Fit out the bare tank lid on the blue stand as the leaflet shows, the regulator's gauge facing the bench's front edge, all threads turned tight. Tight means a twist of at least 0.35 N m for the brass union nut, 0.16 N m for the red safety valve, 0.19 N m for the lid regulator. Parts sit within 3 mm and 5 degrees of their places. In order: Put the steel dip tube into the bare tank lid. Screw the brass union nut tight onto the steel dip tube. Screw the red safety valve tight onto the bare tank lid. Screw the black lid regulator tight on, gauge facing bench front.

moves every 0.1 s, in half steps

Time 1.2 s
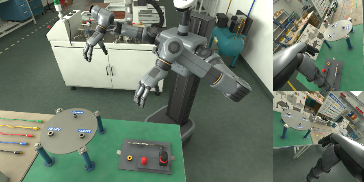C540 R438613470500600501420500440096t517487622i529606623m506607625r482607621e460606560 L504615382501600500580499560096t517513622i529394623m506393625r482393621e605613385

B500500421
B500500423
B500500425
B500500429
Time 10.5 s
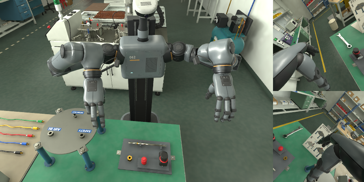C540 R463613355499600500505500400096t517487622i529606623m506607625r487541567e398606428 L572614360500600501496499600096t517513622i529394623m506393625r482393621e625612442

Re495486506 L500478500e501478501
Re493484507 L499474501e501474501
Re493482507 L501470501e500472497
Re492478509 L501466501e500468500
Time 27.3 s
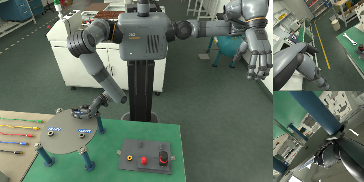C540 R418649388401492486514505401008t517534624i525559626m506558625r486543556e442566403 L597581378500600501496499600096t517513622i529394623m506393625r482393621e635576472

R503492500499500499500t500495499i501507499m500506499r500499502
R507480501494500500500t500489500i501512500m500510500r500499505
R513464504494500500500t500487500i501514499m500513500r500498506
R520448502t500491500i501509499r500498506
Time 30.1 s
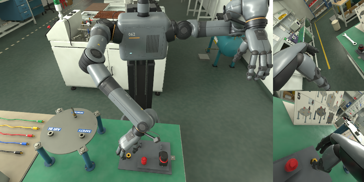C540 R487682350499600500410499457037t517520623i526574625m506573625r487540567e449584402 L597581378500600501496499600096t517513622i529394623m506393625r482393621e635576472

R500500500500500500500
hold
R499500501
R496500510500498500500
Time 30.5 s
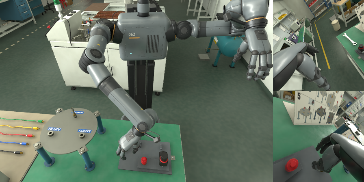C540 R487682350499600500410499457037t517520623i526574625m506573625r487540567e449584402 L597581378500600501496499600096t517513622i529394623m506393625r482393621e635576472

R494500519500496500500
R490500529500496500500
R487500534500496500500
R488500530500496500500
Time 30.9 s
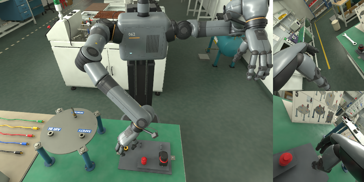C540 R485682355499600500411499455037t517520623i526574625m506573625r487540567e445582402 L597581378500600501496499600096t517513622i529394623m506393625r482393621e635576472

R491500522500496500500
R496500513
hold
hold
hold
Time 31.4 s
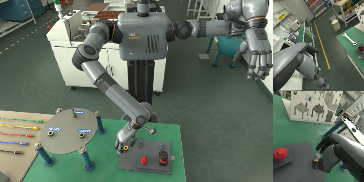C540 R484682358499600500412499453037t517520623i526574625m506573625r487540567e443581402 L597581378500600501496499600096t517513622i529394623m506393625r482393621e635576472

R497500506500498500500
R495500512500494500500
R492500517500492500500
R492500520500490500500
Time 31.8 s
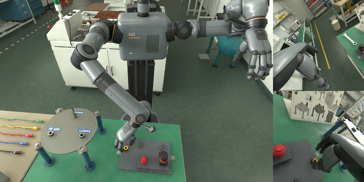C540 R483682361499600500414499450037t517520623i526574625m506573625r487540567e441580402 L597581378500600501496499600096t517513622i529394623m506393625r482393621e635576472

R492498517500492500500
R493498513500494500500
R496500507
hold
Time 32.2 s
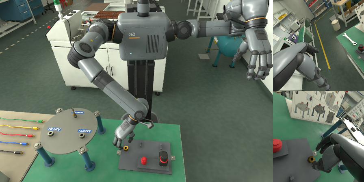C540 R481682363499600500416499446037t517520623i526574625m506573625r487540567e439578403 L597581378500600501496499600096t517513622i529394623m506393625r482393621e635576472

hold
R501512501500504500500
R501524501500510500500
R500534500500510500500
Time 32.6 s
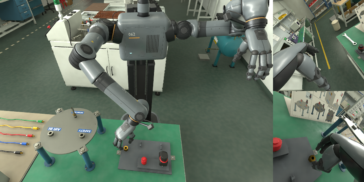C540 R481685364499600500414499449037t517520623i526574625m506573625r487540567e440580403 L597581378500600501496499600096t517513622i529394623m506393625r482393621e635576472

R500540500500508500500
R500534500500506500500
R500522500
R500510500
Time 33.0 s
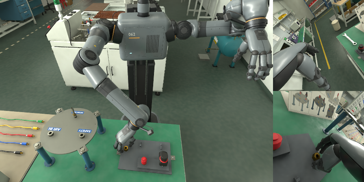C540 R482692364499600500412499453037t517520623i526574625m506573625r487540567e443586403 L597581378500600501496499600096t517513622i529394623m506393625r482393621e635576472

hold
hold
Rt500502500i500498500m500497500
Rt500504500i500496500m500495500
Ri500496500m500495500
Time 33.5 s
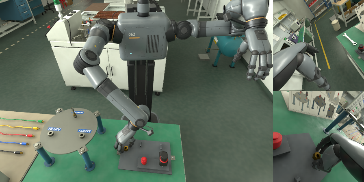C540 R482692364499600500412499452033t517522623i526572625m506571625r487540567e443586403 L597581378500600501496499600096t517513622i529394623m506393625r482393621e635576472

Rt500504500i500496500m500495500
Ri500496500m500495500
Rt500503500i500496500m500495500
Rt500503500i500496500m500495500
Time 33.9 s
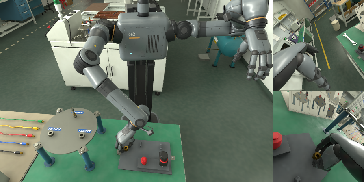C540 R482692364499600500412499452024t517525623i525567625m506565625r487540567e443586403 L597581378500600501496499600096t517513622i529394623m506393625r482393621e635576472

Rt500503500i500496500m500495500
Rt500503500i500495500m500495500
Rt500499500i500495500m500499500
Rt500503500i500499500m500498499
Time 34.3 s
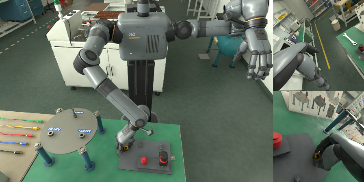C540 R482692364499600500412499452019t517526623i525563625m506561625r487540567e443586403 L597581378500600501496499600096t517513622i529394623m506393625r482393621e635576472

Rt501512497i500496498m500495497r500500498
Rt502516496i500495498m500493497r500500497
hold
Rt501514496i499494498m500492497r500500497
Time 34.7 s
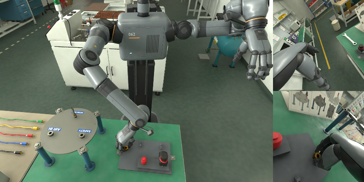C540 R482692364499600500412499452016t517529623i525563624m506560625r487540564e443586403 L597581378500600501496499600096t517513622i529394623m506393625r482393621e635576472

Rr500500497
hold
Rr500500497
hold
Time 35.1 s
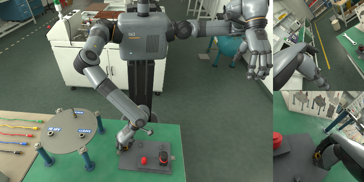C540 R482692364499600500412499452016t517529623i525562624m506560625r487541561e443586403 L597581378500600501496499600096t517513622i529394623m506393625r482393621e635576472

R500498500
R500492500r500501498
R499482501
R494462503500498500500
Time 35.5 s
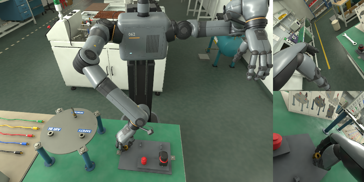C540 R482690364499600500412499452016t517529623i525562624m506560625r487541558e443585403 L597581378500600501496499600096t517513622i529394623m506393625r482393621e635576472

R487442505r500501498
R479424508t500515496i500493498
R474412511r500501499
R468404514t501517495i499492498m500490496
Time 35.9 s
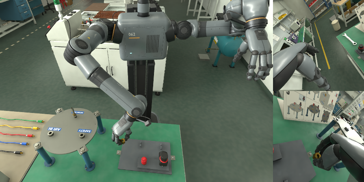C540 R477674365499600500412499452016t517529623i525562624m506560625r486542556e435573404 L597581378500600501496499600096t517513622i529394623m506393625r482393621e635576472

R465402514t502519494m500489495
R462400514t502520494i499491497
R462400514
R461404516
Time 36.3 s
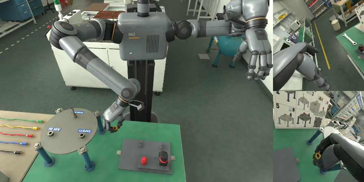C540 R469652368499600499412499452015t517529623i525561624m506560625r486543556e422559411 L597581378500600501496499600096t517513622i529394623m506393625r482393621e635576472

R457410517
R444426522
R432446527
R418468533
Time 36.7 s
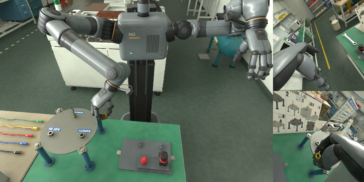C540 R457636373499600500412499452015t517529623i525561624m506560625r486543556e409550424 L597581378500600501496499600096t517513622i529394623m506393625r482393621e635576472

R408482537e431490580
R404490539e434498589
R404494539e436510596
R405496537e440520600
